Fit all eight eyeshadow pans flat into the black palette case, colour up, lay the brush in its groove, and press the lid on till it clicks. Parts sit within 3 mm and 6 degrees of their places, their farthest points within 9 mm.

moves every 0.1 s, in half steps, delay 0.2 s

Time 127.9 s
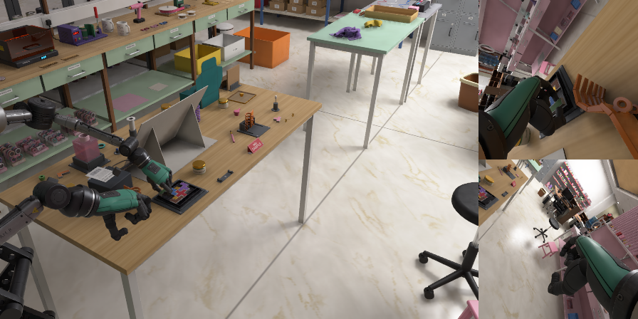C532 R441670437533594505568472567024t516520606i517574608m506543574r490540566l478539560e355650355 L427750577516596521415503552005t518468607i518441608m507455564r490458557l478458552e321676592

L500512500
L500498500i501506497
hold
Lm500500499r500499500
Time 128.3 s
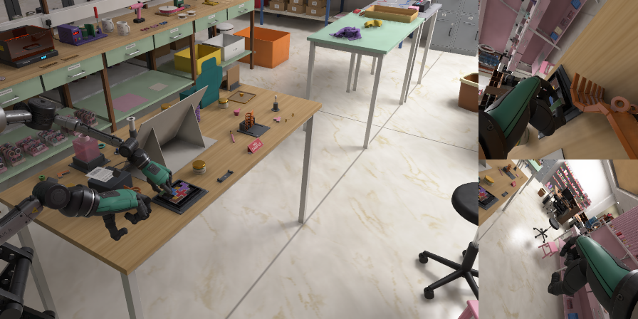C532 R441670437533594505568472567024t516520606i517574608m506543574r490540566l478539560e356650355 L427751577517596521415503552004t517467606i518440608m507456565r490458557l478458552e321676592

Lt500497499
hold
hold
hold
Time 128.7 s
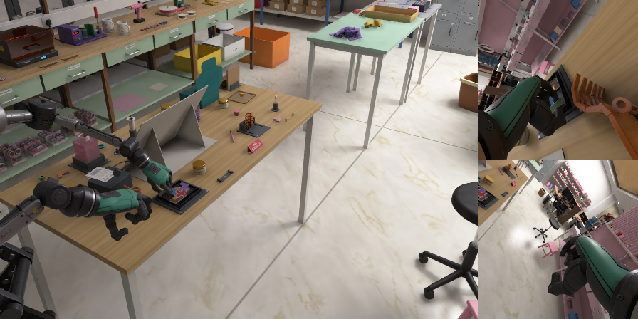C532 R441670437533594505569473567024t516520606i517574608m506543574r490540566l478539560e356650355 L427751577516596521415503552004t518468607i518441608m507456564r490457557l478458552e321676592

L498500499500504500500t500498499i501504497r500500499
hold
Lm500500501r500501500
L500502500500502500500
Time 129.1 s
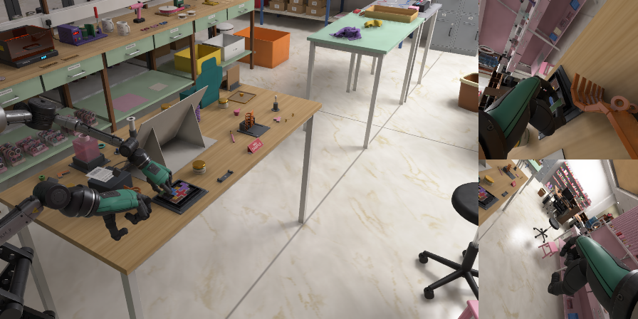C532 R441670437533594505568472567024t516520606i517574608m506543574r490540566l478539560e355650355 L426751576517596521415503553004t518468607i518441608m507456564r490457557l478458552e321676592

L500504500
L500506500
L500510500t500498499i501506497
L500500500t500497499i501507497m500500499r500499500
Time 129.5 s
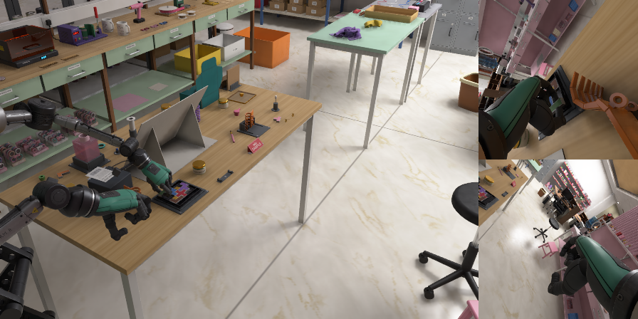C532 R441670437533594505568472567024t516520606i517574608m506543574r490540566l478539560e356650355 L426751577517596521416503554004t518467606i518440607m507456565r490458557l478458552e321676592

Lt500496499m500499499r500499499l501500499
hold
Lm500499499l500500499
Lm500500499
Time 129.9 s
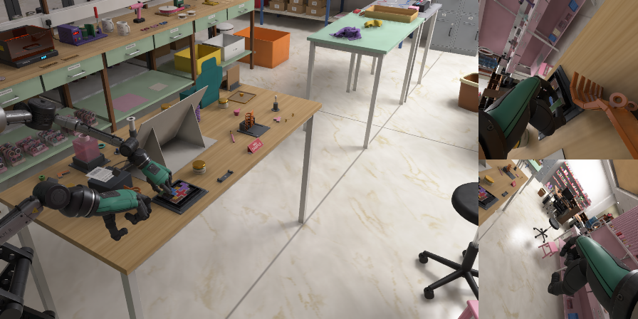C532 R441670437533594505568472567024t516520606i517574608m506543574r490540566l478539560e355650355 L426751577517596521416503554005t517468606i518440608m507455564r490457557l478458552e321676592

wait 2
Lt500498499i501503498
Lt500501500i500499500
hold
Lt500502500i499498500
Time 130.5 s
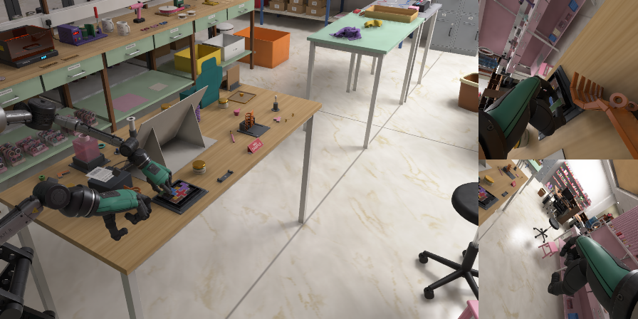C532 R441670437533594505568472567024t516520606i517574608m506543574r490540566l478539560e355650355 L426751576517596521416503554005t517468606i518440608m507455563r490457556l478458551e321676592

Lt500503501i500498500
Lt500505502i500497500
Lt500505501
L500500500t500504500
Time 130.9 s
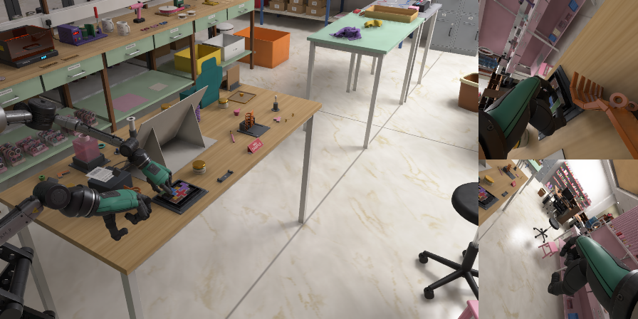C532 R441670437533594505569472567024t516520606i517574608m506543574r490540566l478539560e355650355 L426751577517596521416503554008t517469606i518438608m507455563r490457556l478458551e321676592

Lt500500499i499498500m500501505r500501502l501501504
Lt500498500m500501506r500502506l500501503
Lt500498500i500499500m500500506r500501505l501502506
L500498500m500500506l500500503
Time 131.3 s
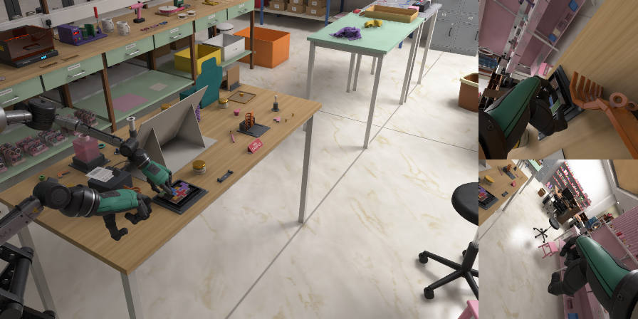C532 R441670437533594505568472567024t516520606i517574608m506543574r490540566l478539560e356650355 L426751577517596521416503554013t517474606i518435608m507455564r490458557l478459552e321676592

L500490500m500501505r500500502l500500503
L500482500r500500502l500500502
L500476500r500500502
L500474500r500500502
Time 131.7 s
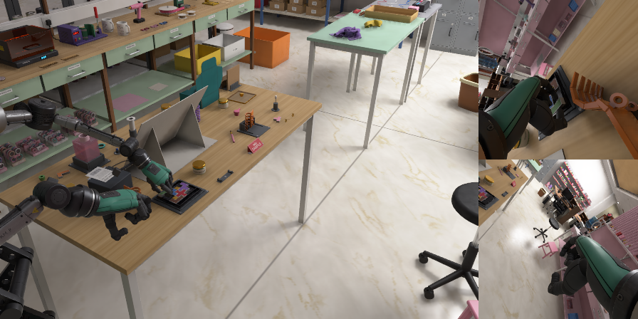C532 R441670437533594505568472567024t516520606i517574608m506543574r490540566l478539560e355650355 L426750576517596521416503554011t517472607i518434608m507456572r490459562l478460557e321676592

L500480500m500500501l501500501
L500488500
Lr500501501l501501501
hold
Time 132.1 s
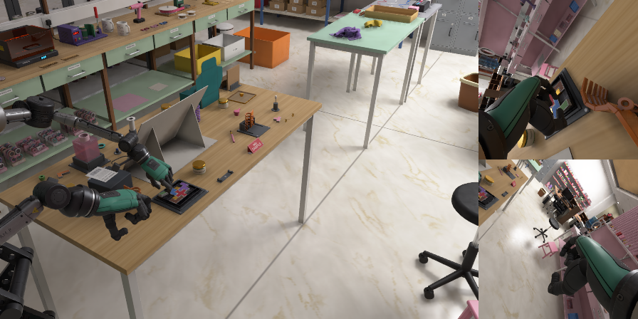C532 R441670437533594505568472567024t516520606i517574608m506543574r490540566l478539560e355650355 L427745576517596521416503554011t517471606i518434608m507457574r490459565l478460559e320674593

hold
L497498498t500496500i500504500
L495496497501498503500t500495500i500505500
L496496495502498504500i500505500
L496496495502500504500i501505500
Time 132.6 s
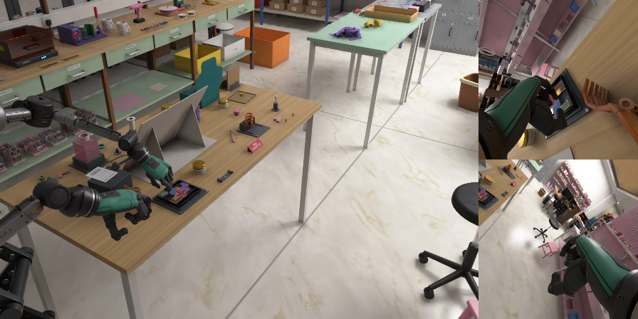C532 R441670437533594505569472567024t516520606i517574608m506543574r490540566l478539560e355650355 L426745576517596521416503554010t517471607i518435608m507457574r490460566l479461560e320674593

L498502496t500499500i501505500
L498510499t500499500i501505500
L500514500t500497500i500505500
L500512500t500497500i500505500
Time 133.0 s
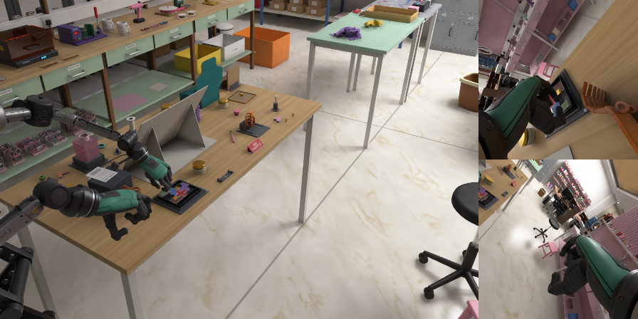C532 R441670437533594505568472567024t516520606i517574608m506543574r490540566l478539560e355650355 L426744576514596522416500554002t517466607i519442608m507457574r490460566l479461560e320674593

Lt500497500i500504500
L500502500t500497500
Lt500497499
Lt500496499i500501499
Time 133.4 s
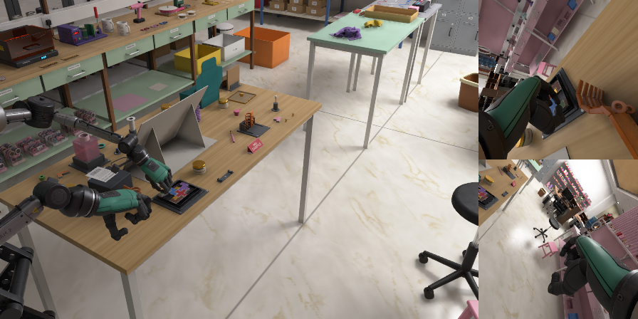C532 R441670437533594505568472567024t516520606i517574608m506543574r490540566l478539560e355650355 L426747575514597522416500554000t517463607i519448608m507457574r490460566l479461560e321675593

Lt500495500
Lt500500499i500502499
L500502500t501499498i501504498m500500498r500500499l500499498
Lm500500497r500500497l500500498
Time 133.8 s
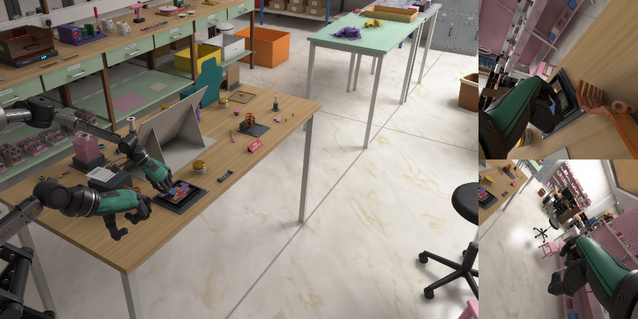C532 R441670437533594505568472567024t516520606i517574608m506543574r490540566l478539560e355650355 L426747575514597522416500554000t517460607i519448608m507457574r490460566l479461560e321675593

Lt500498499m500500497l500500497
L499500502i500502499m500500497r500500497l500500498
L501500503r500499498l500499498
L501500503m500499498r500499498
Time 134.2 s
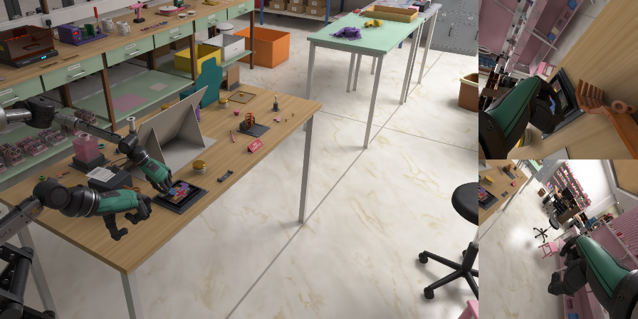C532 R441670437533594505568472567024t516520606i517574608m506543574r490540566l478539560e355650355 L426747575514597522416500554000t518461606i520450608m507457571r490460563l479461557e321675593

L502500501l500499499
hold
L501502503
hold
hold
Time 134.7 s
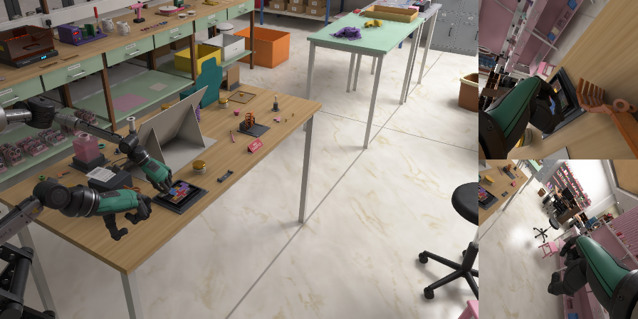C532 R441670437533594505568472567024t516520606i517574608m506543574r490540566l478539560e355650355 L426747576514597522416500554000t517461606i519449608m507456569r490459561l478460555e321675592

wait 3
L499490502i500501499m500500499
L500480504
L502472513
L501474517t500499499
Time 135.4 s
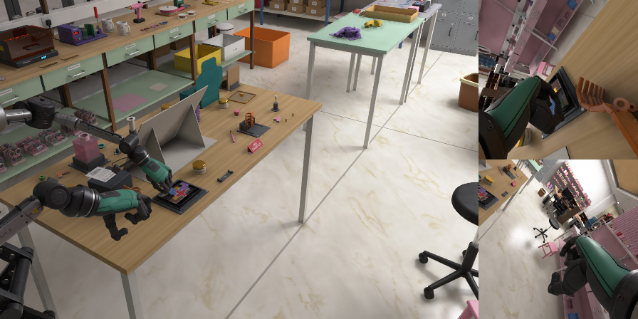C532 R441670437533594505569472567024t516520606i517574608m506543574r490540566l478539560e355650355 L426747576514597522416500554000t517461606i519449608m507456569r490459561l478460555e321675593

L501482514
L502490508
hold
hold
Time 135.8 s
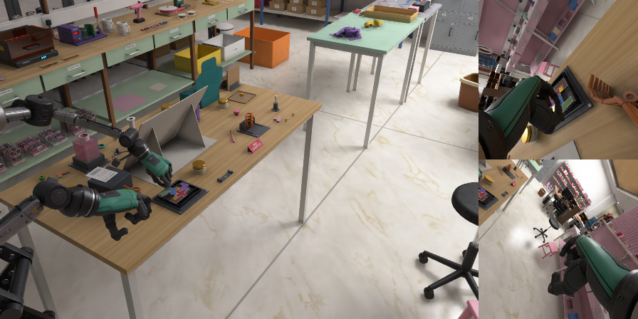C532 R441670437533594505568472567024t516520606i517574608m506543574r490540566l478539560e355650355 L426742579514597522416500554000t517461606i519449608m507456568r490459561l478460555e320673593

hold
L499502497
L499504495
L499506490t501498500
L499508490
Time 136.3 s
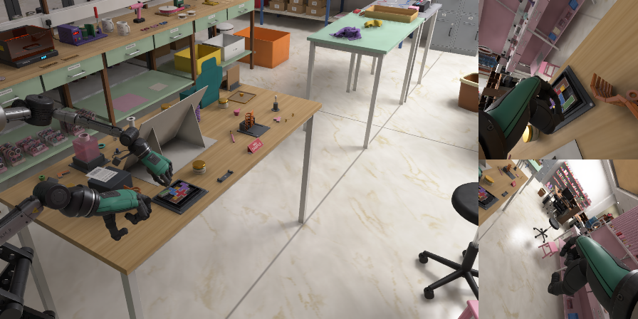C532 R441670437533594505568472567024t516520606i517574608m506543574r490540566l478539560e355650355 L426742579514597522416500554000t517461606i519449608m507456568r490459561l478460555e320673593

L499508490i500502499
L501506491t500498499
L500508493
L499510495
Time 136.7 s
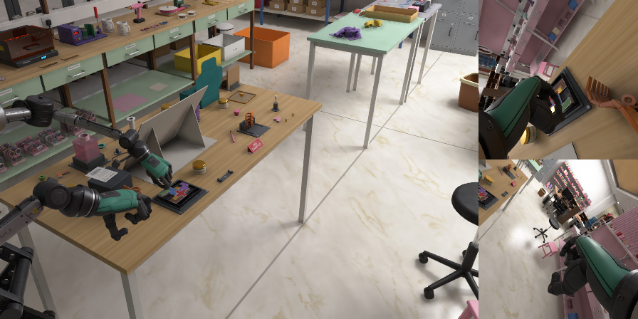C532 R441670437533594505569472567024t516520606i517574608m506543574r490540566l478539560e355650355 L426744578514597522416500554000t518461606i519449608m507456568r490459561l478460555e320674593

L499510497
L499510497
L499512497
L499512497
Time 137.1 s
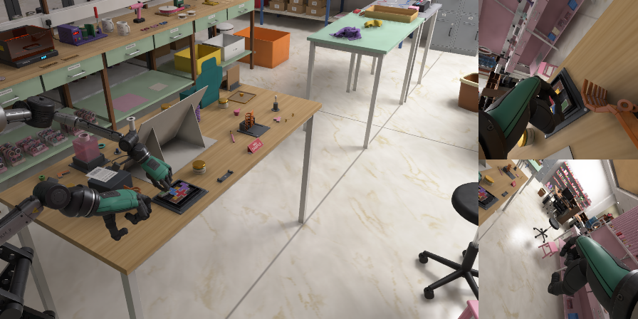C532 R441670437533594505568472567024t516520606i517574608m506543574r490540566l478539560e355650355 L426746576514596522416500554000t517461606i519449608m507456568r490459561l478460555e321675593

L499510497
L499510497t500499499
L500510500
L500500500
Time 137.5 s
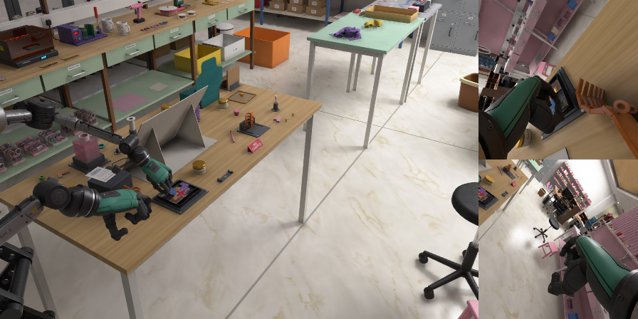C532 R441670437533594505568472567024t516520606i517574608m506543574r490540566l478539560e355650355 L426748576514597522416500554000t517461606i519449608m507456568r490459561l478460555e321676592

L498498499i500501500
hold
hold
hold
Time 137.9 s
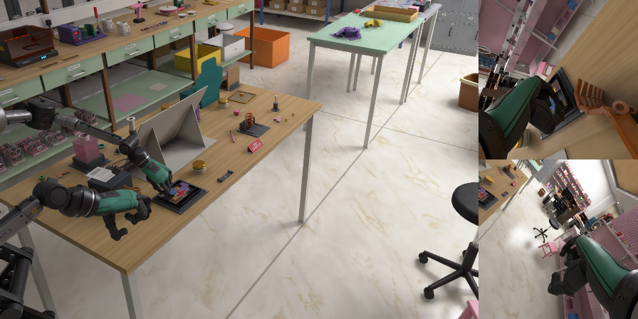C532 R441670437533594505568472567024t516520606i517574608m506543574r490540566l478539560e355650355 L426748576514597522416500554000t517461606i519449607m507456568r490459561l478460555e321676592

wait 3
L500502500
hold
L499502502
L501502503
hold
L501502503
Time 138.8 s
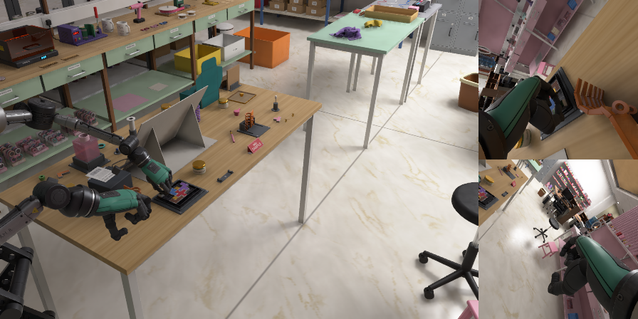C532 R441670437533594505568472567024t516520606i517574608m506543574r490540566l478539560e355650355 L426749576514597522416500554000t517461606i519450607m507456568r490459561l478460555e321676592

L501502503
hold
L502502501
hold
hold
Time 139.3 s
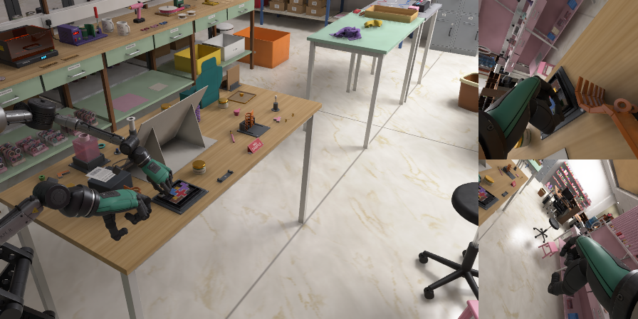C532 R441670437533594505568472567024t516520606i517574608m506543574r490540566l478539560e355650355 L426749576514597522416500554000t517461606i519450607m507456568r490459561l478460555e321676592

hold
L501492503
L499480506
L502472513
L501472517
L501480514
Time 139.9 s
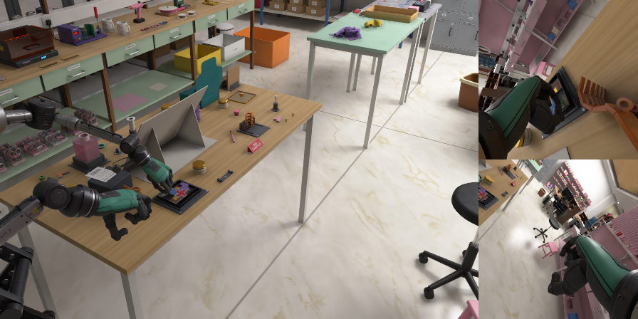C532 R441670437533594505569472567024t516520606i517574608m506543574r490540566l478539560e355650355 L426747577514597522416500554000t517461606i519449608m507456568r490459561l478460555e321675592

L502490508
hold
hold
hold
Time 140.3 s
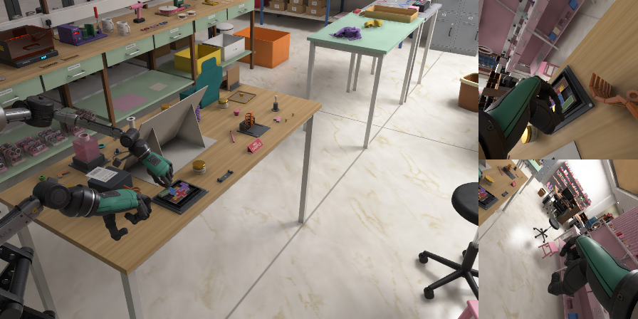C532 R441670437533594505568472567024t516520606i517574608m506543574r490540566l478539560e355650355 L427743579514596522416500554000t517461606i519449608m507456568r490459561l478460555e321674593

L495500488
L491504476502500501500
L487514467
L488522465
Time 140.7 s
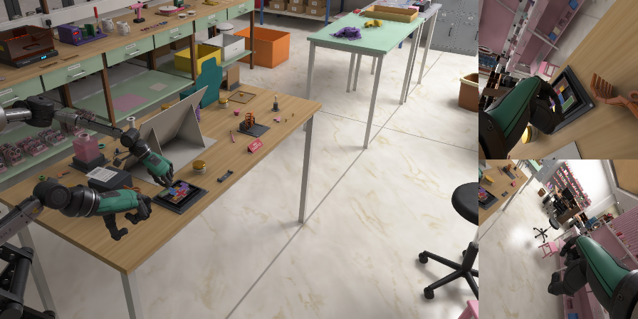C532 R441670437533594505568472567024t516520606i517574608m506543574r490540566l478539560e355650355 L427743579514597522416500554000t517461606i519449608m507456568r490459561l478460555e321674593

L492524474
L495522488
L497516498
L499510502
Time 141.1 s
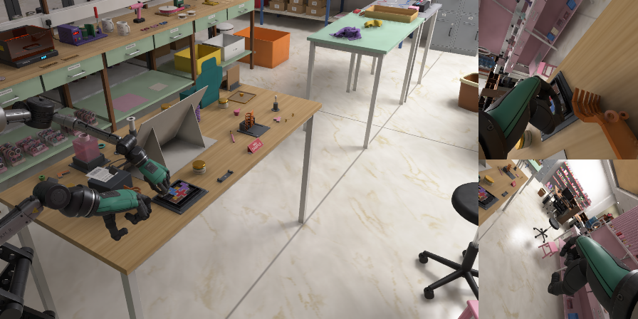C532 R441670437533594505569472567024t516520606i517574608m506543574r490540566l478539560e355650355 L425747572514596523416499554000t517461606i519449608m507456568r490459561l478460555e320675593

L500504500
hold
hold
hold
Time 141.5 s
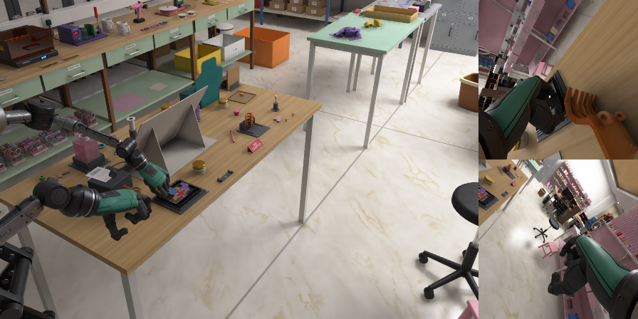C532 R441670437533594505568472567024t516520606i517574608m506543574r490540566l478539560e356650355 L424749572514596523416499554000t517461606i519449608m507456568r490459561l478460555e320676592

hold
L502500504
L503500506
L505498508
L503498506
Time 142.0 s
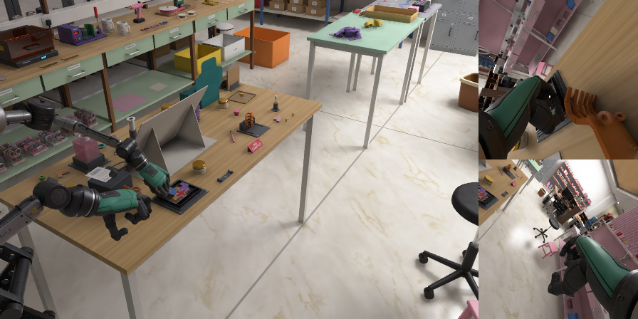C532 R441670437533594505568472567024t516520606i517574608m506543574r490540566l478539560e355650355 L425750572514596523416499554000t517461606i519449608m507456568r490459561l478460555e321676592

L504500505
L504500505
L502500504
L502500504
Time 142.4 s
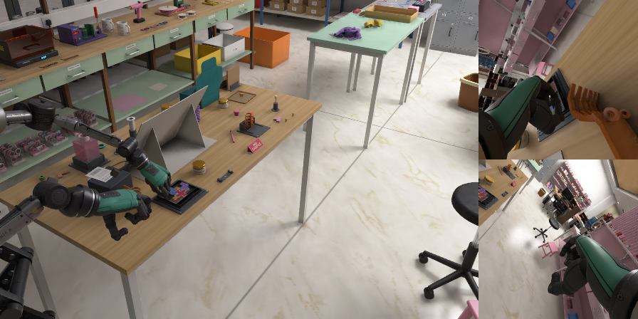C532 R441670437533594505568472567024t516520606i517574608m506543574r490540566l478539560e355650355 L425750574514596523416499554000t517461606i519449608m507456568r490459561l478460555e321676592

hold
hold
hold
L498486499t500501500i500499499m499500501
L496468500t499508503i498488501m499500502r500500502l500500501
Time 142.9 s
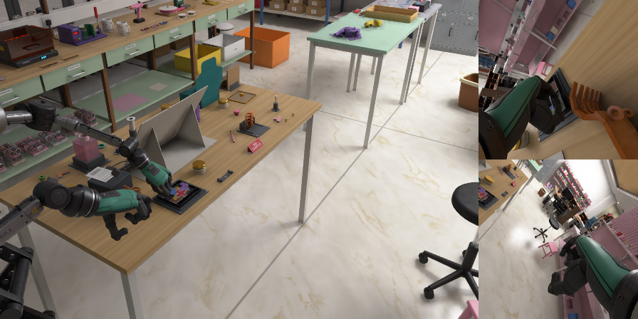C532 R441670437533594505568472567024t516520606i517574608m506543574r490540566l478539560e355650355 L426750574514596523416499554000t517461606i519449608m507456568r490459561l478460555e322677592

L483444506497508498500t499517502i498481500m500501505r500501504l500500502
L462426510493520496500t499520500i498480500m500500505r500501505
L431414515494534494500t499513500i498484500m500501503r500501503l500500502
L404416520497546494500t500507499i499492500m500500502
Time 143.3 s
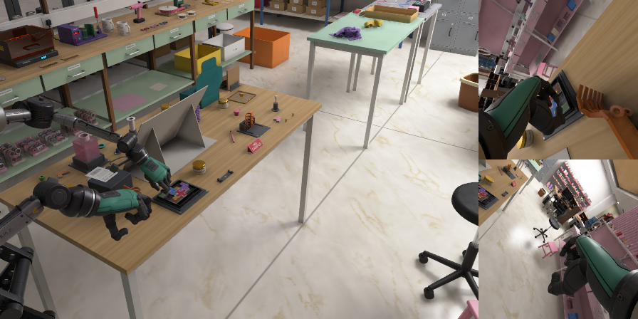C532 R441670437533594505569472567024t516520606i517574608m506543574r490540566l478539560e355650355 L424743574515596522417500555007t517469608i518438608m506456570r490459563l478460556e319674594

L385436522503556495500l501501502
L376458522510560499500t500501499
L373478522516560505500
L373492522520560509500
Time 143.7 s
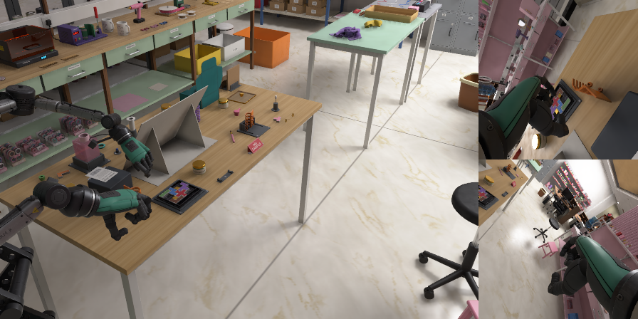C532 R441670437533594505568472567024t516520606i517574608m506543574r490540566l478539560e356650355 L406727578525596515438504578028t516483607i516423608m506457574r490460566l478460558e300665600

L373500522521560515500
L375500523520560517500
L373502522518560520500
L373508522516560524500
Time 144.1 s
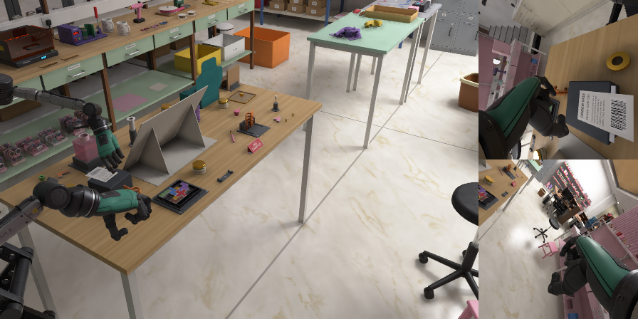C532 R441670437533594505569472567024t516520606i517574608m506543574r490540566l478539560e355650355 L380724583527595518476489597028t516483607i516423608m506457574r490460566l479461559e284655600

L375524523509560528500e467482492
L376542524502560532500e484496495
L391562524493554531500
L406578521486546531500
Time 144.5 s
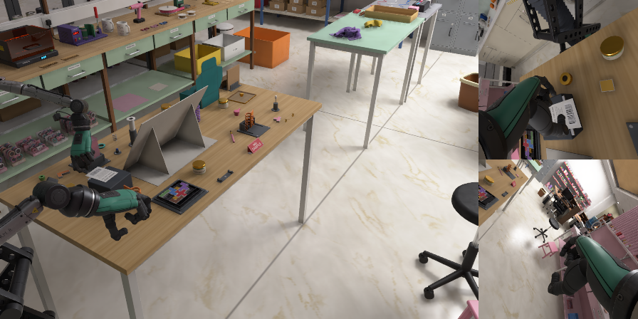C532 R441670437533594505568472567024t516520606i517574608m506543574r490540566l478539560e355650355 L353727587520596518521478595028t516483607i516423608m506457574r490460566l479461559e274648598

L434580517483534525500
L462570510483522518500
L482552503488510512500
L493532500494502506500
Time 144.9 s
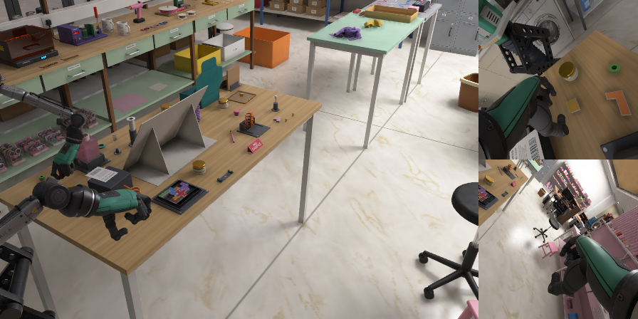C532 R441670437533594505568472567024t516520606i517574608m506543574r490540566l478539560e355649355 L333741591505600506555492583028t516483607i516423608m506457574r490460566l479461559e277651599

L498516499
L500506500
L500502500
hold
